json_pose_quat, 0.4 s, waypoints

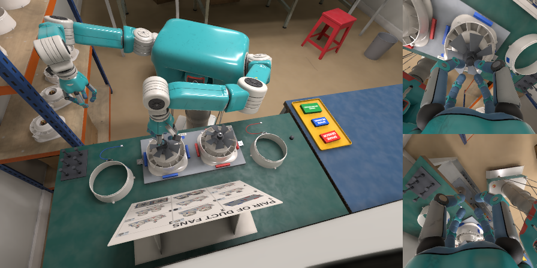R 448 -341 175, 0 0 -100, -60 80 0, 29, tips 0 -21 123, 21 0 123, 0 21 123, -21 0 123. L 504 -7 165, 0 -1 -100, 99 16 0, 27, tips 0 20 123, 21 0 123, 0 -20 123, -21 0 123. Base. Camera 832 180 764, -53 -9 -84, -26 96 6
{"right": {"position": [0.448, -0.341, 0.175], "rotation": [0.001, -0.315, 0.949, 0.001], "gripper": 0.029, "thumb": [0.000, -0.021, 0.123], "index": [0.021, 0.000, 0.123], "middle": [0.000, 0.021, 0.123], "ring": [-0.021, 0.000, 0.123]}, "left": {"position": [0.504, -0.007, 0.165], "rotation": [0.001, 0.648, 0.762, -0.003], "gripper": 0.027, "thumb": [0.000, 0.020, 0.123], "index": [0.021, 0.000, 0.123], "middle": [0.000, -0.020, 0.123], "ring": [-0.021, 0.000, 0.123]}, "base": [0.000, 0.000, 0.000]}

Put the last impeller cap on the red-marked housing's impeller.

{"right": {"position": [0.449, -0.341, 0.174], "rotation": [0.001, -0.317, 0.948, 0.001], "gripper": 0.028, "thumb": [0.000, -0.020, 0.123], "index": [0.021, 0.000, 0.122]}, "left": {"position": [0.504, -0.007, 0.179], "rotation": [0.001, 0.648, 0.762, 0.003], "index": [0.021, 0.000, 0.122]}}
